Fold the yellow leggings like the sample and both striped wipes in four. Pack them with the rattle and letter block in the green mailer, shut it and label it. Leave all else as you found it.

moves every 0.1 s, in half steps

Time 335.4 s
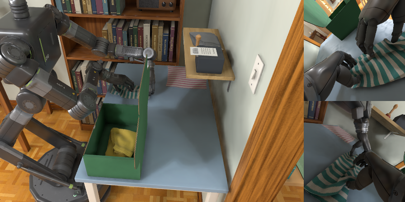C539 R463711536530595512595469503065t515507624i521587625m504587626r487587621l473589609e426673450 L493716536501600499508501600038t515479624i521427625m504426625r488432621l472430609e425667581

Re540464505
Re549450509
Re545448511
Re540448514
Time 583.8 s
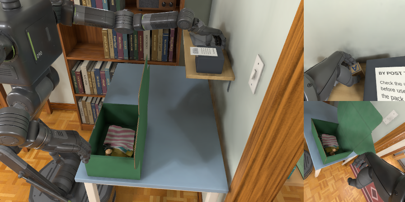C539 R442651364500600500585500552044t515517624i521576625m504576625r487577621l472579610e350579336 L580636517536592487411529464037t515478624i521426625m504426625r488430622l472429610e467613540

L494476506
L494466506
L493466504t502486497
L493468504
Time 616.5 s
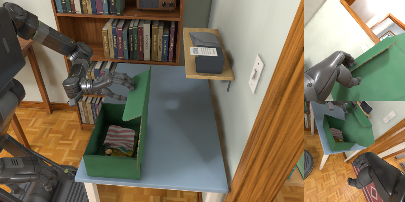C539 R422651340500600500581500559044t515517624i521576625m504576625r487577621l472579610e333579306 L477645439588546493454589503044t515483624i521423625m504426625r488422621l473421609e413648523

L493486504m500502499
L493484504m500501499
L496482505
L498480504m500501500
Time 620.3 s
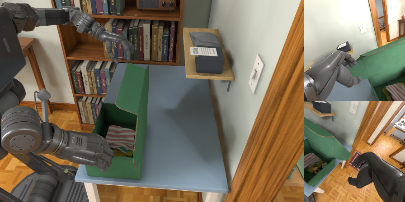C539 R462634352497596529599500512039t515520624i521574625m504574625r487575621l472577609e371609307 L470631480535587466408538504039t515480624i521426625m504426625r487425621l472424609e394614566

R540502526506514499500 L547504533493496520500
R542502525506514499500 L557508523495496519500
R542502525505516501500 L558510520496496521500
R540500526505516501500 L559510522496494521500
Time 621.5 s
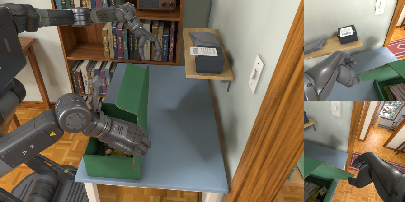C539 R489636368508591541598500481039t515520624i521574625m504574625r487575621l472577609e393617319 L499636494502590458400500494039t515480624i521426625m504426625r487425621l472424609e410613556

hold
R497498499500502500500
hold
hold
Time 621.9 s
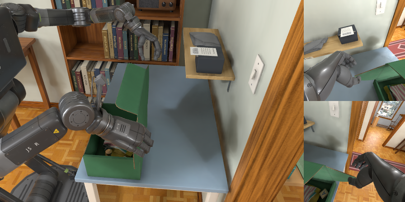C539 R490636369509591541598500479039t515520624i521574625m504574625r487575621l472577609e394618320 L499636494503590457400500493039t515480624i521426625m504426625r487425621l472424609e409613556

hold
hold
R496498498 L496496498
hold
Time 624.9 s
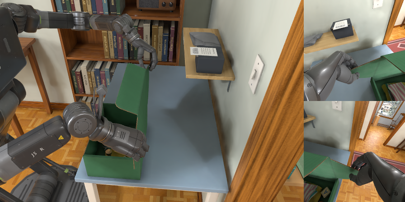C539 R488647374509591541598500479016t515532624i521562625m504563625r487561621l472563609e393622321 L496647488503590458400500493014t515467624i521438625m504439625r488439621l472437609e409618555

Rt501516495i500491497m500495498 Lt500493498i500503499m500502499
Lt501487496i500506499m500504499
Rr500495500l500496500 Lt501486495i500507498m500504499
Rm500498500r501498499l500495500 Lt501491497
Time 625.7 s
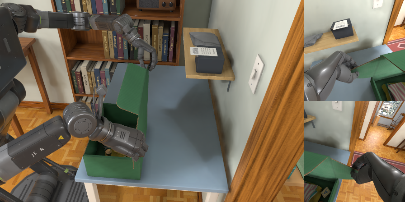C539 R488647374509591541598500479000t516542621i520556623m504558624r488560621l472559610e393622321 L496647488503590458400500493008t515464624i521441625m504441625r487441622l472440609e409618555

Rm500498500 Lt502484494i500508497m500505498r500505500
Rr500498499 Lr500503499
Rt501508497i500494498m500497499 Lm500504499r501504498l501501500
Rl501499500 Lt501489496
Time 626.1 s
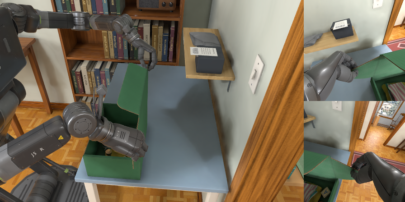C539 R488647374509591541598500479000t516542622i521555624m504558624r488559621l472557610e393622321 L496647488503591458400500493000t515459622i521445624m504444625r487443622l472444609e409618555

Rt501509497r500499500
Li499504499r500502499l500501500
Lt501488496
Ri499494498m501497499 Li500505499
Rl501499499 Lm501504498l500501500
Li500506498m501505498
Lt502487495l500501500
Lm500505498
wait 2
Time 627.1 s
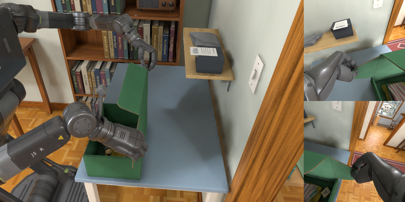C539 R488647374509591541598500479000t516542622i520555624m504557624r488559621l472556609e393622321 L496647488503590458400500493000t515459623i521446624m504444625r487443622l472447609e409618555

R489500501500508500500 L488500500500492500500
R481500504500514500500 L481500499500486500500
R475500505500520500500 L476500498500480500500e492496509
R474500508500520500500 L475500496500480500500
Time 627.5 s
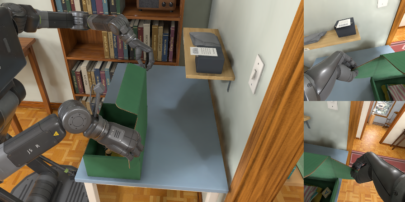C539 R485647374513591540595500469000t516542622i520555624m504557624r488559621l472557609e391622320 L493647488507590458401500483000t515459623i521446624m504444625r487442622l472447609e407618556

R477500508500520500500t501510496i500493497l500499500 L476500495500480500500
R478500510500520500500 L475500493500480500500
R477498513500520500500 L474498492500480500500
R476498514500522500500 L473498490500478500500
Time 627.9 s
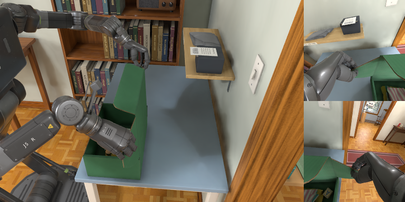C539 R482647375519591538590500457000t515542622i521555624m504558624r488560622l471556609e390623319 L489647488513591460405501470000t515458623i521446624m504444625r487442622l472447609e406618557

R475498517500520500500 L474498487500480500500
R476498518500516500500 L473498485498484501500
R477498520501512502500 L475498484498486501500
R479498519501512502500m500496499r500498499l502500500 L477498483500488500500
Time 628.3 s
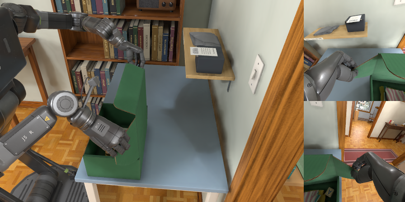C539 R478647378522591535584500446000t515543622i521556624m504557624r488559621l472556609e390625320 L485647486518590461409500459000t515458623i521445625m504444625r487444621l472447609e406620557

R486498515500508500500t502509497i500491497l501499500 L484498488500492500500
R492498509
L497498495
Li500508497
hold
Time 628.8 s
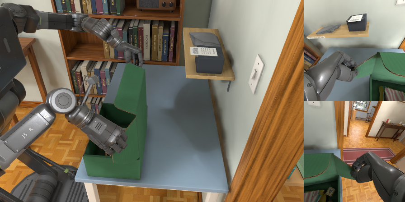C539 R476647378524591534583500444000t516543622i521556624m504557625r488557620l473555609e391625321 L484647485519591462410500456000t515458623i521444625m504444625r488444621l472447609e406620556

R493498508502502499500 L493498492500498500500
R487500514502506499500 L486498487500494500500
R482500522500510500500 L480498481500490500500i499508497r500500501
R482500524501512502500 L479498480498488501500r500501500
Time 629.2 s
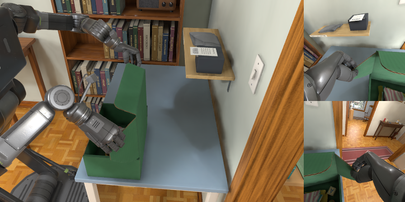C539 R474647380526591533579500439000t516543622i521557625m504556624r488557620l473555609e391626322 L481647484521591463413501451000t516458623i521444625m504445625r488445621l472447609e407621555

R482500524501514502500m500499499l500499500 L480498477498488501500
R484500525500514500500 L480498477500486500500
R485500522500510500500t500505498i500495498 L481498479500490500500t501494498i500505498m500502499
R486500520t499500500i500499500m500500501l500501500 L483498482t499500500i500501500m500499500r500499500
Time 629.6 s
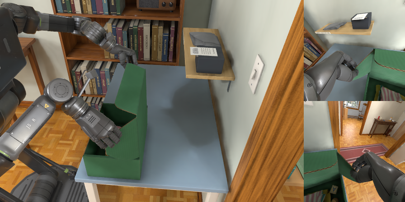C539 R472647384529591531574500432000t517542622i521558625m504555624r488557620l472554609e394628325 L478647480524590465417500444000t516458623i521443625m504446625r488445621l472447609e410623552

R486500515t499499500i500501500m500502501r500501500l500502500e504498502 L486500487t499501500i500499500m500498500r500498500l500499500
R487500514t499498500i500501500m500503501r500502500l500503500 L486500487t499501500i500499500m500497501r500497501l500498500
R489500513500498500500t499500500i500499500m500501500r500501500l500501500 L488500486t500500499i500501499m500499500r500499501l500499500
R489500513500496500500t500499500i500499500m500501500r500502500l500501500 L489498488500504500500t500501500i500501499m500499500r500499500l500499500
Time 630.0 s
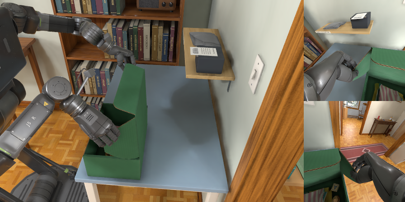C539 R470647386528591531574500433004t517540623i521561626m504557625r488559620l472556609e395628326 L476647479524590465417500444003t516460623i521440625m504443625r488443622l472445609e410624551

R489498513500494500500t500495500i500503499m500505500r500505500l500506500 L489498488500506500500t500505500i500497499m500495500r500495500l500494500
R491498512502494499500t499490501i500507499m500508500r500507501l500512500 L488498491500506500500t500510501i500492500m500490500r500491500l500490500
R490498510502492499500t499493501i500504499m500505500r500503501l500508500 L488498491500506500500t500508501i500495500m500494500r500493500l499490500
R490498510502492499500t499490501i500506499m500507500r500506501l500509500 L488498491500508500500t500510501i500493500m500493500r500492500l499489500
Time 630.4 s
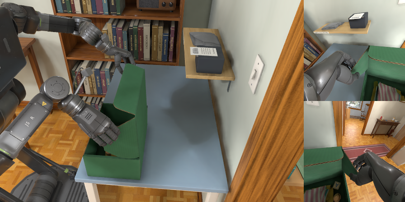C539 R468648388527590533577500436019t516532623i521568625m504564625r488565621l472566609e394629325 L474647477523590464415500447020t515468624i521432625m504435625r488435622l472435609e410624551

R489498509500488500500i500504500m500505501l500506500 L488498491498512501500r500495500l501493500
R491498508500486500500t500491501i500506500m500507501r500507500l500507500 L489498493498514501500t500508500i501494499m500493500r500494500l501492500
R490498506500484500500i500504500r500505500l500505500 L488498495499516498500m500496500l501496500
R491498508502482499500t500494500i500505500m500505500r500505500l500505500 L488498495499518498500t500506500i501495499m500495500r500495500l500495500e486488520
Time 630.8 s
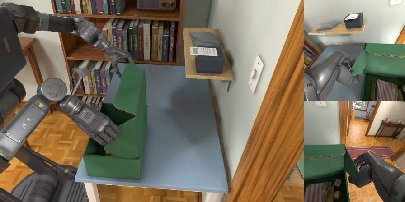C539 R467648390525590535582500442035t515523624i521576625m504571626r488572622l472574609e393628324 L473647476520590462411500454035t515476624i521423625m504429625r488429622l472427609e408624553

R490498506502480499500t500494500i501504500m500505500r500505500l500505500 L489498497499520498500t500506500i501496500m500495500r500495500l500495500
R490498506500480500500t500494500i501504500m500505500r500505500l500504500 L491496496500522500500t500506500i500497500m500495500r500495500l500495500
R489498504500478500500t500495500i501503500m500505500r500505500l500504500 L489498497500522500500t500506500i500496500m500494500r500494500l500494500
R490498503500476500500t500496500i501502500m500504500r500504500l500504500 L490498499500524500500i500498500
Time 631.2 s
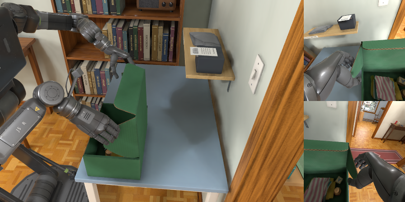C539 R465647391519590539590500456049t515516624i521583625m504578626r488578622l472580609e390627321 L470647475514590459405500469050t515484624i521416624m504422625r487421622l472419609e406621556

R494498501502480499500t500497500 L493498500500520500500i501499501
Li501501501
Ri501498501 Li501503501
R498498501i501497501
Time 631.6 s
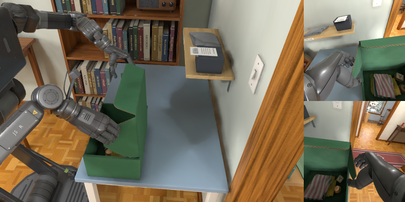C539 R464647391517590540592500462053t515514624i521585625m504580626r487580622l472582609e387626319 L470647475511590458403500475053t515485624i521415625m504420625r487420622l472418609e404620558

Ri500496501 Li501504500
Ri500496500 Li501504500
R497500502500496500500t500499500m500501500r500501500l501501500 L497500499499504498500t500501500i501503500m500499500l500499500
R497500502500486500500 L497498499497514499500
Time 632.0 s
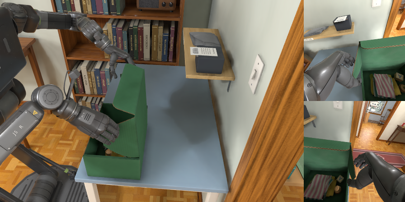C539 R464648391516590541593500463052t515514624i521582626m504580626r487580622l472583609e387626319 L470648475510590457403500477052t515486624i521419625m504420625r487420622l472417609e404620558

R496498500502476499500 L496498500497524499500
R496498500502470499500 L496498498497530499500
R497498502503470498500 L496498498497530499500
R499498505504472500500 L497498495496528500500i500501500
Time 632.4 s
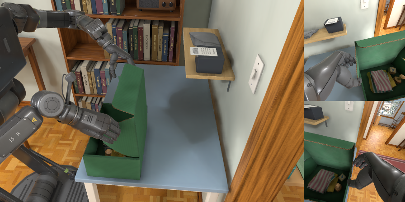C539 R463648391508589544598500482053t515513624i521581625m504580626r487581622l473583609e384624317 L469648474502589455400500496052t515486624i521419625m504419625r487420622l472417609e401618561

R500498507506474499500i501498500 L499498494495526499500
R500498509506476499500e496490493 L500498491493524500500
R500498509506478499500 L499498489494522501500i501500500
R499498510504482500500i501499500 L497496490496516500500
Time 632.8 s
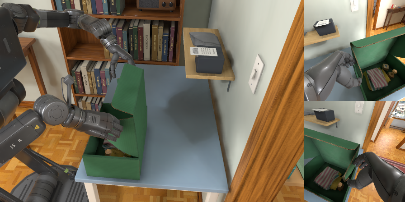C539 R464648393501587549600500497052t515513624i521581625m504580626r487581622l473583609e383622315 L469648473494587452401499512052t515486624i521419625m504419625r487420622l472417609e400618562

R499500510504488500500 L497498490496512500500
R493502508504492500500 L492500493497508499500
R487504505i501500500 L486504496
R479508503 L479508500500504500500i501500500
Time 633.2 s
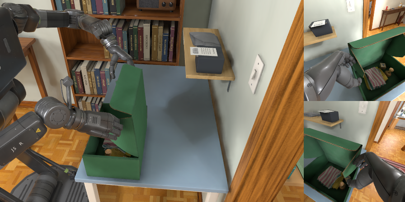C539 R463648394499586550600500502052t515513624i521580625m504580626r487581622l473583609e383622315 L468648472492587451401500516052t515486624i521419625m504419625r487420622l472417609e400618562

R474512503500498500500 L475512500
R473514501500496500500 L471516502498502501500
R473516501i501501500 L474518503497502499500
R475518500 L474518503
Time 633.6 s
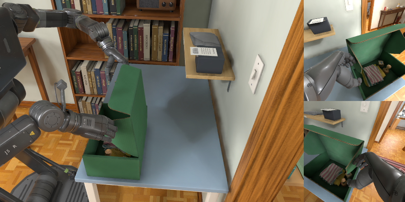C539 R458651395498586550600500504052t515513624i522581625m504580626r487581622l473583609e379623314 L463651472491586450402500518052t515486624i521419625m504419625r487420622l472417609e396618564

R476518502500498500500 L476518502500504500500
R478518501502496499500 L476518502
R478518501 L478518501i500499500
R479518500 L480518502498502501500
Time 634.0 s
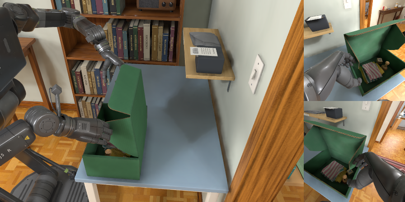C539 R453655395498586551600500505053t515513624i522581625m504580626r487581622l473583609e375623312 L458655473490586450402500519053t515486624i521418625m504419625r487420622l472417609e393618566

R484514500501498502500i499500500 L484514500
R491508500 L491508500500502500500
hold
hold
Li500501500
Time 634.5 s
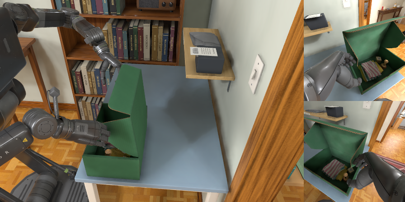C539 R452657395497586551600500506053t515513624i521581625m504580626r487581622l473583609e374623312 L457657473490586450402500520053t515486624i521418625m504419625r487420622l472417609e392619566

Rt500501500m500499500r500499500 Lr500501500
R503498498t500502500i500499500r500498500l500498500 L504498502t500499500l500502500
R510496494499500498500t500508499i500496499m500497499r500496500l500496500 L511496503t500494500i500503500m500501500r500503500l500504500
R517494493497502499500t501513498i500493499m500496499r500497500 L516494504502498499500t500489499i500505500m500503500
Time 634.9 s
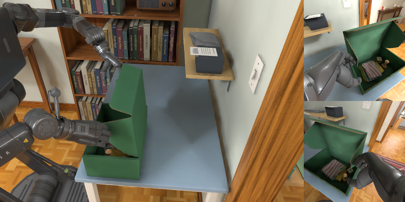C539 R453657394497586551600500506045t515518624i521578625m504578625r487578622l473580609e374623312 L458657473490586450402500520048t515483624i521420625m504420625r487422622l472420609e392618566

R518492492t501517497i500491499m500495499r500496500l500496500 L519492505t501483497i500508499m500505499r500504500l500504500
R518492492497502499500t501511499m500495500 L521492504t501488498i500507499m500505499e511492496
R519494489t500509499i500493500m500494500r500497500l500497500 L521492504502498499500t501489498i500508499m500506499r500504500l500503500
R517494490t500504500m500495500r500498500l500498500 L519494505t500495500i500505500m500505500
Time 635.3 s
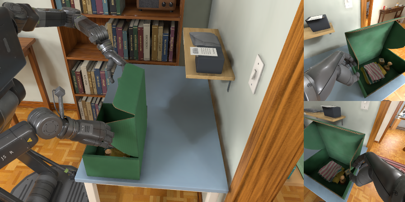C539 R456656393498587550600500505024t516532622i521569624m504573625r488575622l473577609e376623312 L462656474491586451402500519026t516469622i521429624m504426624r488425622l472423609e394618565

R517494490499502498500t499490502i501504501m500501500r500499500l500501500 L517494506t500495500i500504500m500505500r500503500l500503500
R518490492497502499500i501504502m500501501r500498500l500498500 L520492507503500501500t499500500
R521490493497500502500t499492502r500499500l500501500 L522490506t499511502i500496501m500498501l501500500
R522490494t500501500i500501500r500497500l500496500 L525490504503502501500t499510502i500496501m500498501r500502500l500502500
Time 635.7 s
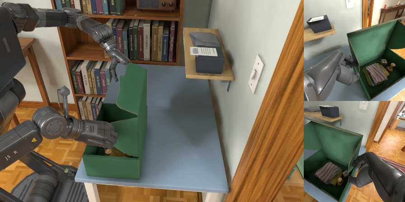C539 R461654390498587548600501504033t515523624i521571626m504572626r488573622l473576609e378623313 L467654475491587452402500519026t515471623i521431625m504429625r488428622l473425609e396618564

R522490494498496501500t500509499i500497499m500498499r500496500l500495500 L524490502503502501500t499507502r500501500l500501500
R522488494498496501500t501513497i500494498m500497499 L523488503503504501500r500503500l500503500
R521486493497496502500t501515496i500493498m500496498 L523486503503504501500t500496500i500501500m500501500l500503500
R519488494498502501500t501508498i500496499m500497499 L519488501503498501500t501490498i500504499m500503499
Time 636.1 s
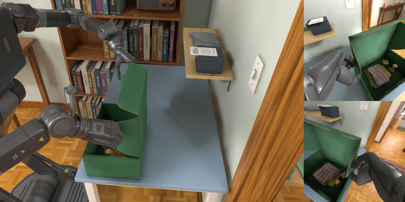C539 R465653389495588547600502506013t516538621i521564623m504568624r488569622l473571609e382622315 L472652476489588454402498521028t515473624i520431625m504429625r488431622l472429609e399617562

R517492497498510501500m500498500 L515492498503490501500t501485496i500507499m500504499
R514492501500516500500t499487504i500505502m500500502 L512492498500484500500t501490497m500504499
R511492503500518500500i500506502 L511492496499482498500t501493499i500504500m500503500
R511492503499518498500i500506502 L510492497499482498500t499513503i501494502m500500501
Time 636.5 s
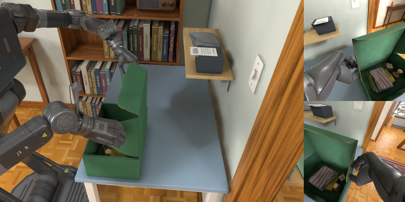C539 R469651389500588547600502496024t515528624i521567625m504568626r488569622l473571609e384623316 L475651476494588453401498511010t516460621i520438624m504433624r488432622l472430609e401618561

R511492503499518498500i500504502 L510492497500484500500i501492502
R508494502499512498500 L508494498500488500500i501492502
L503496498t500507501i500499500
R500498500500502500500i500498499 Lt501504501
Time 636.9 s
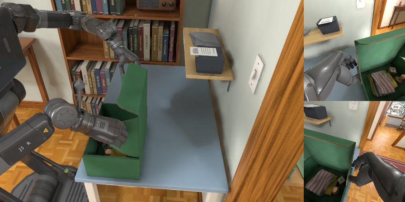C539 R471651389504589546599501489028t515526625i521570627m504568626r488569622l473571609e386624318 L477651475497588453400499504028t514474624i521431626m504432625r488432622l472430609e403619559

R497498499
Rt501500499i500498499 Li500501500
hold
Lt502502501i500499500m500499500r500499500l500499500
R500498500t501497500i500502500m500502500r500502500l500502500 L500496500500498500500t502503501i500498500m500498501r500498500l500498500
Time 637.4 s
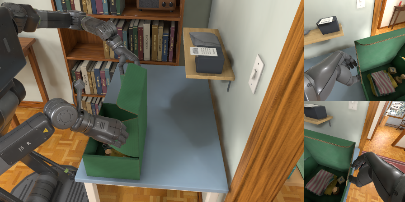C539 R471651389504588546599502489027t515526624i521568625m504568626r488569622l473571609e386624318 L477651475497588453400498504030t515476625i521431626m504432625r488431622l472429609e403619559

R503496501502502499500i500501500m500501500r500501500l500501500 L503496498t502501500i500499500m500499500r500499500l500499500
R507494500t501493500i500504500m500505500r500504500l500504500 L506494499499498498500t501505500i500496500m500496500r500496500l500496500
R507494500502502499500t501497500i500501500m500501500r500501500l500501500 L507494500497498499500t501501500i500499500m500499500r500499500l501500500
R507494500502502499500t501492500i500506500m500505500r500505500l500505500 L507494500497496499500t501505500i500496500m500495500r500496500l500495500
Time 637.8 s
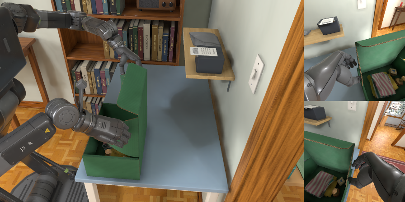C539 R472650389505588547599501488036t514520624i521571626m504571626r488572622l472574609e387624318 L478650475498588452400499502036t515480625i521429626m504429625r488428622l472427609e403619559

R506494499502504499500t502497501i500501500m500501500r500501500l500501500 L506494499t501502500i500499500m500499500r500499500l501500500
R506494499t502492500i500506500m500506500r500506500l500506500 L508494498500496500500t502506499i500495500m500495500r500495500l500495500
R506494499t502497500i500501500m500502500r500501500l500501500 L509494500t502502499i500498500m500498500r500498500l500499500
R507494500502502499500t502492500i500506500m500506500r500506500l500506500 L506494499497498499500t502506499i500495500m500495500r500495500l500494500
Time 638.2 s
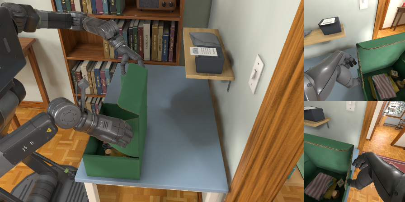C539 R474650389506588548599501486047t515514624i521576626m504576626r488576622l472578610e388624319 L480649475499588452400499500045t515485624i521425626m504424625r487424622l472423609e404619558

R507494500502504499500t502497500i500501500m500501500r500501500l500502500 L506494499497498499500t501502500i500498500m500498500r500498500l500496500
R507494500502504499500t502493500i500506500m500506500r500506500l500506500 L506496499497496499500t501508500i500494500m500494500r500494500l500493500
R506494499503504501500t501498500i500501500m500502500r500502500l500503500 L507494500t501503500i500498500m500498500r500498500l500497500
R506496499t501493500i500506500m500506500r500507500l500506500 L507494500t502507500i500494500m500494500r500494500l500495500
